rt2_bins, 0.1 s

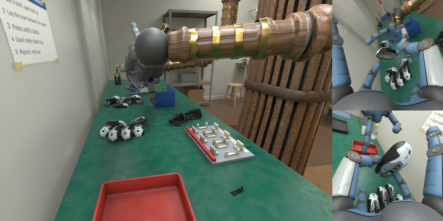R 579 -113 263, 45 88 -15, 81 -47 -35, 52, tips 0 -36 178, 121 0 176, 0 36 178, -121 0 176. L 573 -9 346, -4 -98 -21, -98 0 17, 68, tips 0 46 178, 143 0 160, 0 -42 178, -143 0 160. Camera 651 644 401, -23 -91 -35, -97 25 -1

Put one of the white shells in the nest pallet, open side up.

0 125 129 133 135 118 135 206 128 128 128 128 128 128 128 128 128 128 128 128 128 128 128 128 128 128 161 128 128 128 128 128 128 128 128 128 128 128 128
